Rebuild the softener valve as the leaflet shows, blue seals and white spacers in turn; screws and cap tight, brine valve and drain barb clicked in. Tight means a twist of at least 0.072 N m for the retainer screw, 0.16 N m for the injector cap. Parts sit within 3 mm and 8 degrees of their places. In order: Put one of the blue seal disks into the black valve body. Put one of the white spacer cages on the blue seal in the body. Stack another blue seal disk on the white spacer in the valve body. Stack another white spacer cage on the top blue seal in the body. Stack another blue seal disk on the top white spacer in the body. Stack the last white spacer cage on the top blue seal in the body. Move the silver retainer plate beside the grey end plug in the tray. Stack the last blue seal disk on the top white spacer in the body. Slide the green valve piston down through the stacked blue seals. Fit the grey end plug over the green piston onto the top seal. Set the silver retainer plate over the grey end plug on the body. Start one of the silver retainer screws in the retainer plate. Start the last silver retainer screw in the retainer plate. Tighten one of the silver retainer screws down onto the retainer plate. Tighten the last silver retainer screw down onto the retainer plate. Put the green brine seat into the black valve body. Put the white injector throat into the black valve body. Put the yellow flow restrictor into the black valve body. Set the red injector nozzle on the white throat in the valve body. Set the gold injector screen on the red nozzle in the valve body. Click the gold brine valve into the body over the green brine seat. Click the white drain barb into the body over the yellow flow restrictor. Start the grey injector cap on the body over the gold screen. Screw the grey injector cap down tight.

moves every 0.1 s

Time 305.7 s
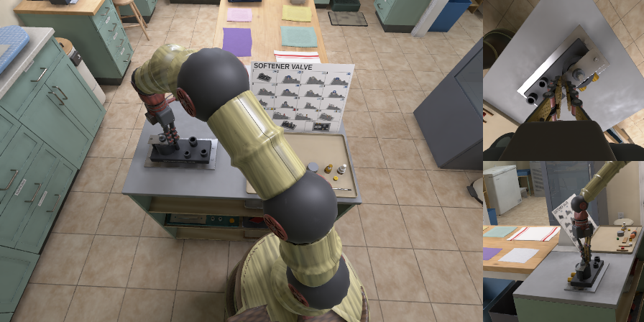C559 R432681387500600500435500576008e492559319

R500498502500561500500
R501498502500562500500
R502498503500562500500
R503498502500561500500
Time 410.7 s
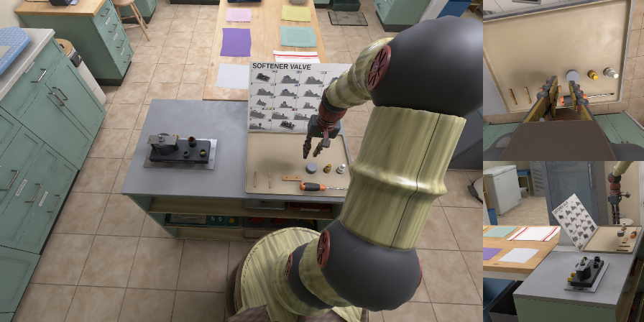C559 R570683371499600500599501490024e551539300

R558514488500491499500
R549515490500494499500
R538516492
R524515494
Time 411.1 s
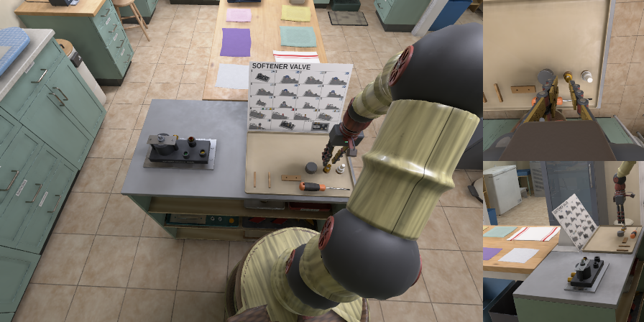C559 R588689367498600500600502497024e559542303

R513513497
R505507498
hold
hold
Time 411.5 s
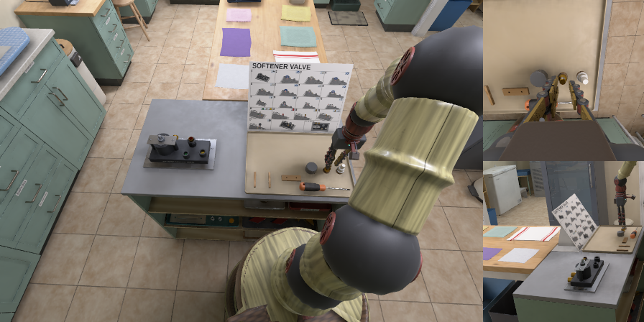C559 R590692367499600500600501497024e562544305

hold
hold
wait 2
R498499499
hold
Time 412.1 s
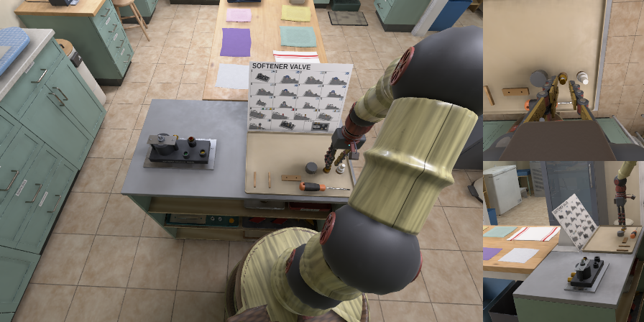C559 R590692367500600500600500497024e562544305

hold
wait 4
R499504499
R499511500
R499515499
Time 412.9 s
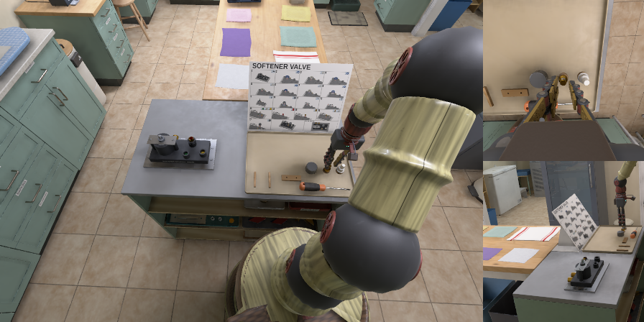C559 R590694367500600500600500497024e562545307

R499514499
R499510499
R499506499
R499502499
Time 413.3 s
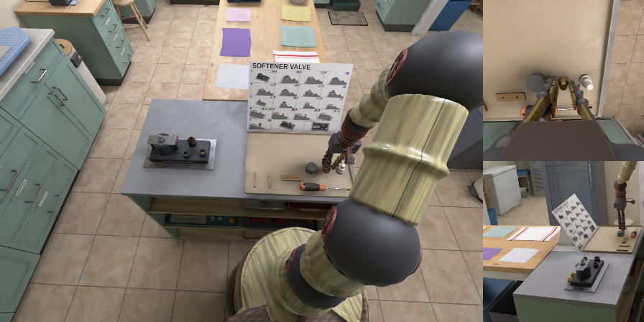C559 R590700367500600500600500497024e564548310

hold
hold
R500499498500500500475
hold
hold
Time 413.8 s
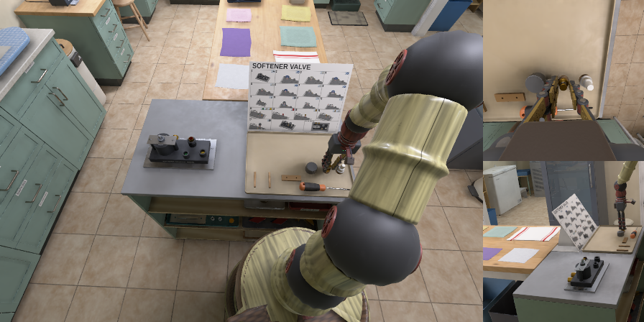C559 R590700367500600500600500497024e564548310

hold
hold
hold
hold
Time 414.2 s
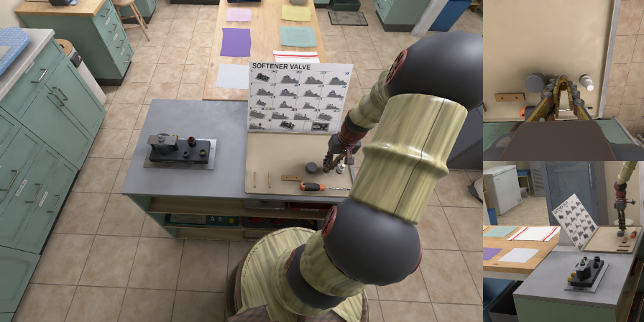C559 R590700367500600500600500497014e564548310

hold
hold
hold
hold
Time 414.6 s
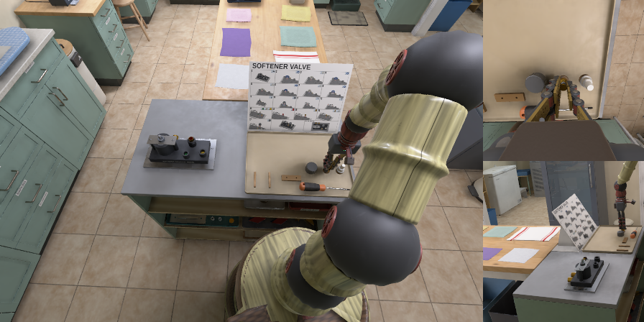C559 R590700367500600500600500497012e564548310

hold
R499487499
R497476499
R487469500
R474471500
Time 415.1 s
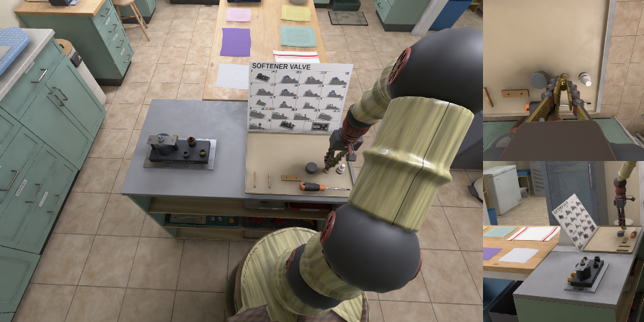C559 R588693367500600500600500496012e561544305

R457473503500501500500
R445476505500502500500
R437481505500502500500
R435484504500502501500
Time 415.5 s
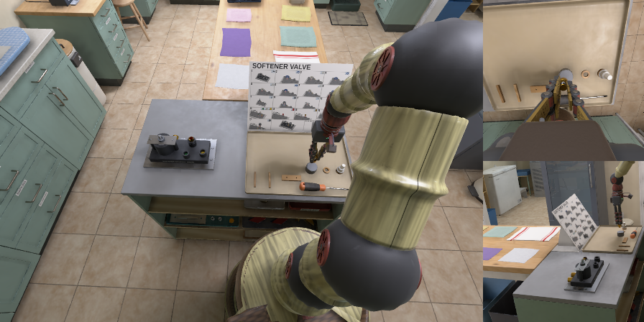C559 R568684369501600500600499494012e551539300

R434487504500502501500
R434488504500503502500
R434490504499503502500
R434491504500503502500
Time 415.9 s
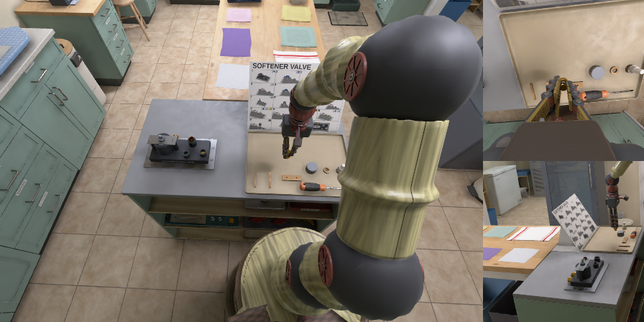C559 R542680371501600500600499491012e542537297

R434492505500503501500
R434493505500503501500
R434494505500503501500
R434495505500503502500
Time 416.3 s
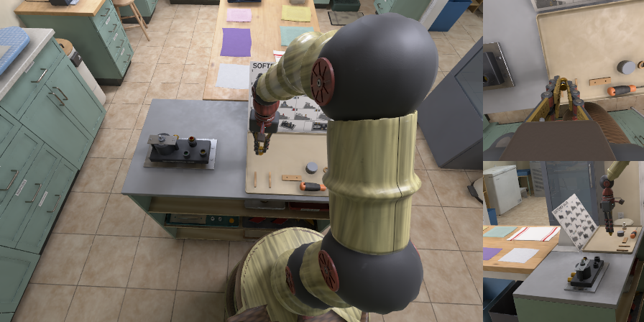C559 R516677373502600500599498487012e533538298

R434496505500503502500
R434496505500503502500
R434497505500503501500
R434498505500503501500
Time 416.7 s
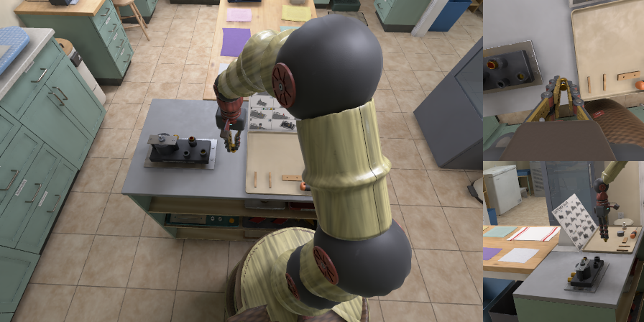C559 R490676375501600500598499483012e523540302

R434500505
R435501505500502502500
R437503505
R441505504500502501500
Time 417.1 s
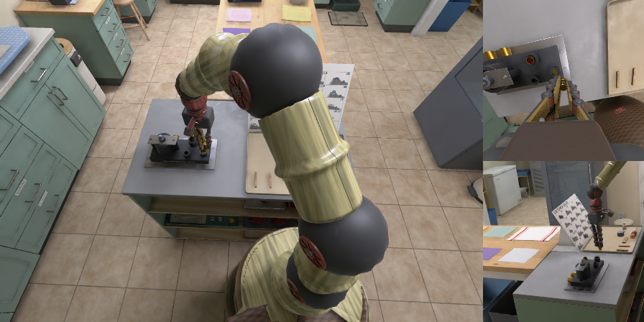C559 R467676377501600500598499480012e511545308

R449507504
R459508503
R473510502501500502500
R485509501
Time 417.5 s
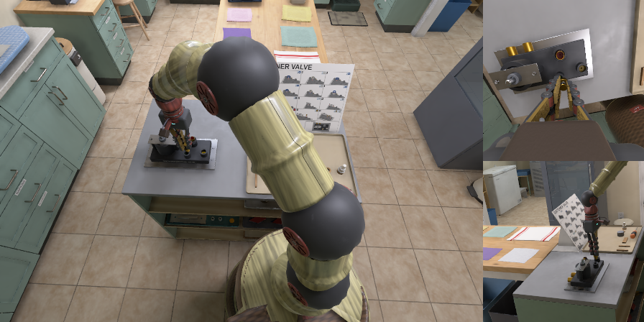C559 R447680378501600500598499479012e501551311

R495506500
R499502500
hold
hold
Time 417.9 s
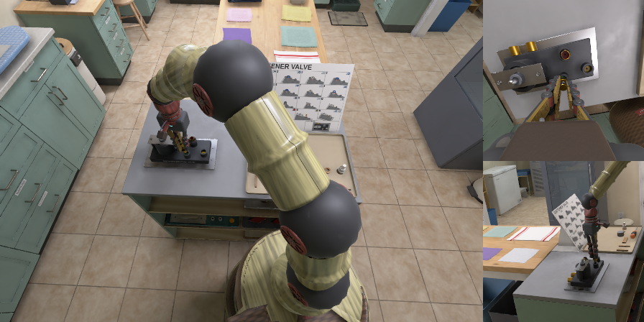C559 R444682378500600500598500479012e499552312

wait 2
R502498499
R503497499
R504497500
hold
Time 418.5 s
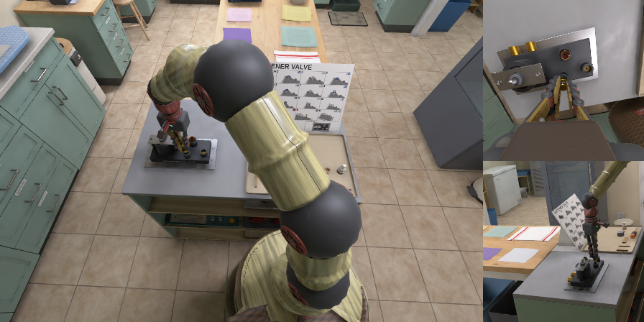C559 R445682378500600500598500479012e500552312

hold
hold
R501502499
R501505499
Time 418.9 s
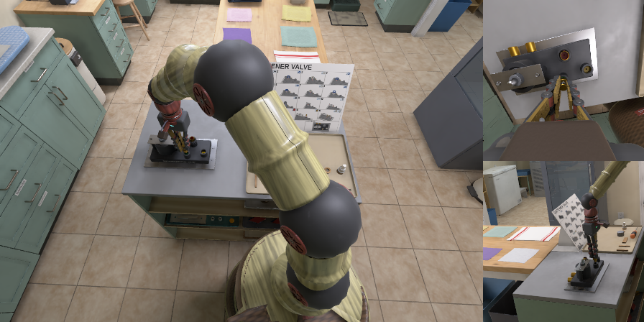C559 R445682379500600500598500479012e500552313

R501506498
R501504499
hold
hold
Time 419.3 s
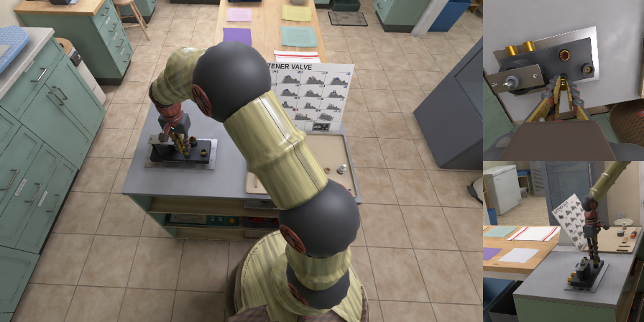C559 R445685378500600500598500479012e499554313

hold
R501501499
R501504499
R502506499
R502507499
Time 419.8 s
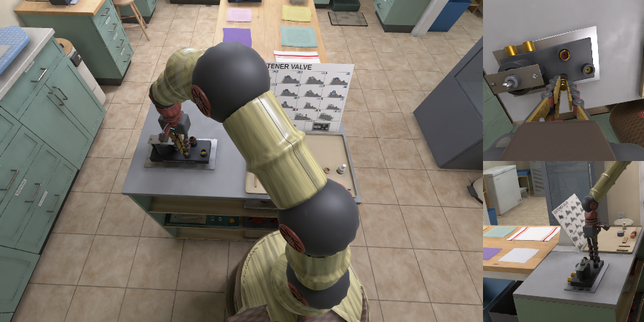C559 R445686379500600500598500479012e498554314

R502508499
R502510498
R503512497
R503513496
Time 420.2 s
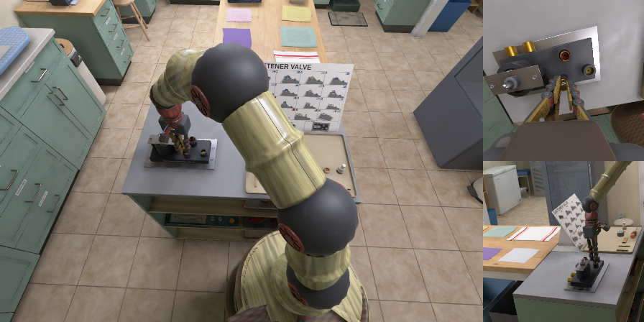C559 R444687379499600501598501479012e498555315

R504513496
hold
hold
R502505497
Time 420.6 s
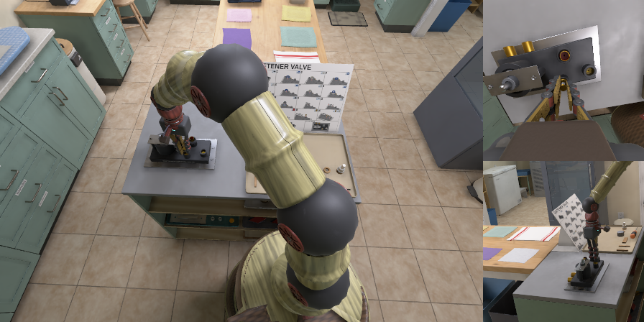C559 R444688379499600501598501479012e498555315

R502501498
R501498499
R501495499
hold
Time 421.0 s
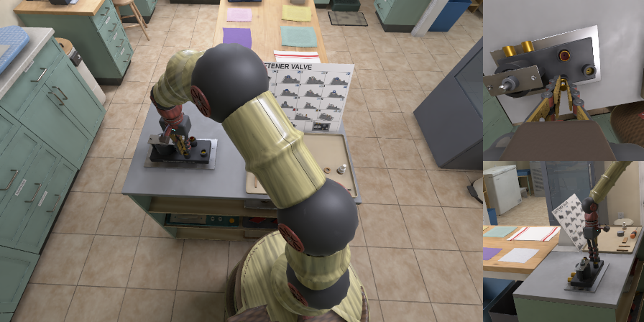C559 R445688378500600500598500479012e498555314

hold
hold
R501496499500500500510
R501497499
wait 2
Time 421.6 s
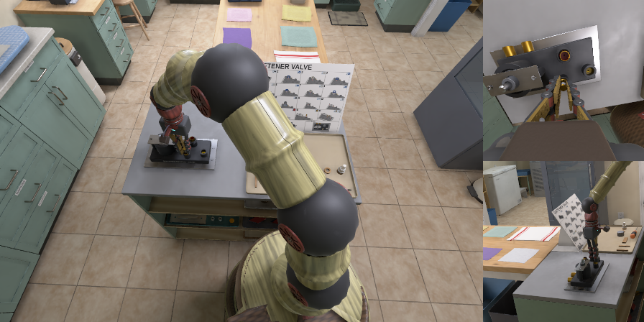C559 R445688378500600500598500479013e498555314

hold
R502500499
hold
hold
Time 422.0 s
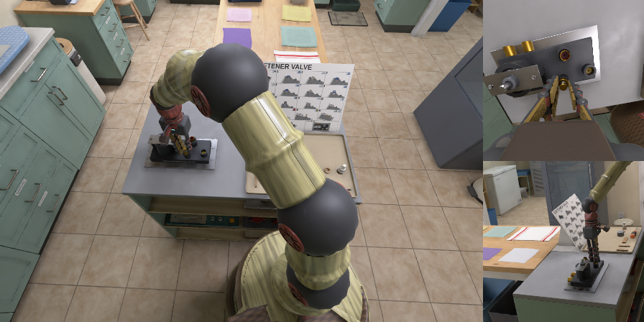C559 R445687378500600500598500479022e498555314

hold
R501487499
R503477499
R509471499
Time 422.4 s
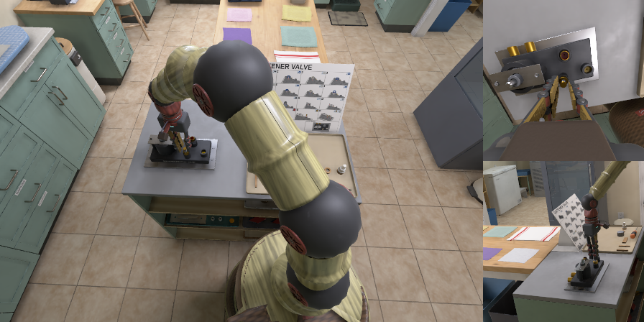C559 R445683378500600500598500479022e500553312

R520475497
R538480496
R554485496500499500500
R565490495499498500500
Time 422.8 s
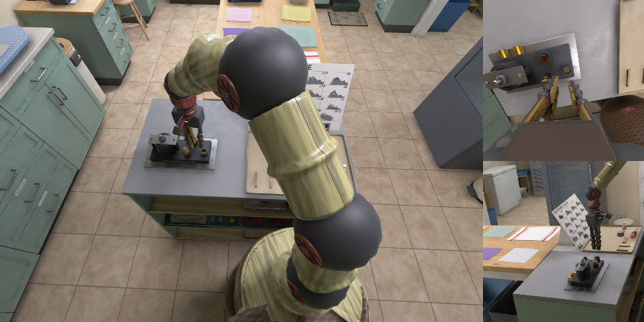C559 R462675377500600501598501480022e509546308

R568492494
R568495494500498499500
R568497494500497499500
R568498494500497499500
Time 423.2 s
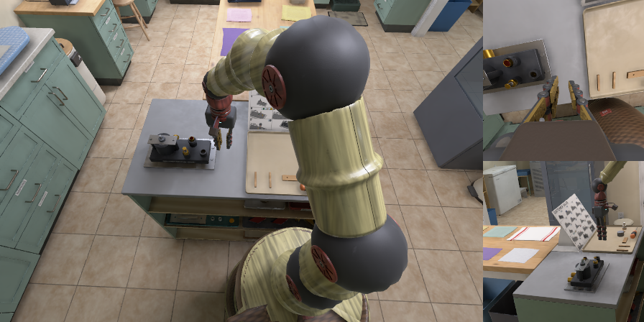C559 R488674375499600500599501483022e522540302

R569498494500497499500
R570499494500497499500
R570500494500497499500
R570501494500497499500
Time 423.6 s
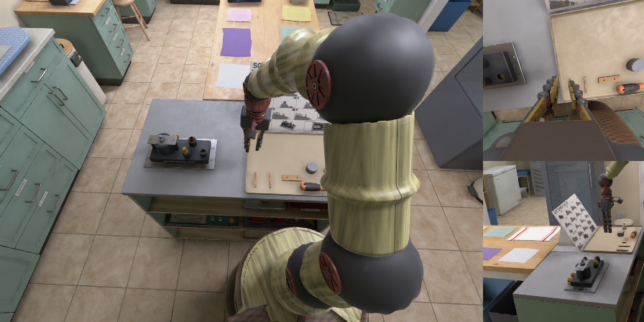C559 R511674373499600500599501486022e532537297

R569502494
R569503495500497498500
R569504494500497498500
R569504494500497499500
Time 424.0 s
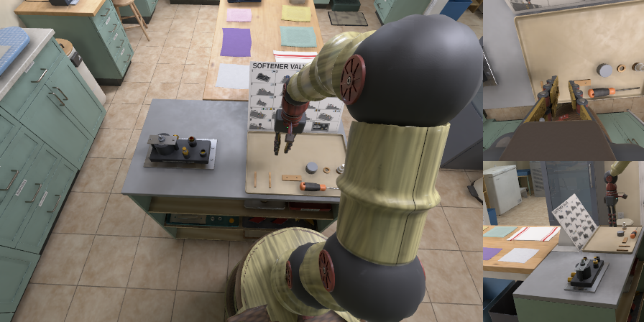C559 R542676371499600500600501490022e541536295

R569505494500497499500
R569506494
R569507494500498498500
R568508494500498498500
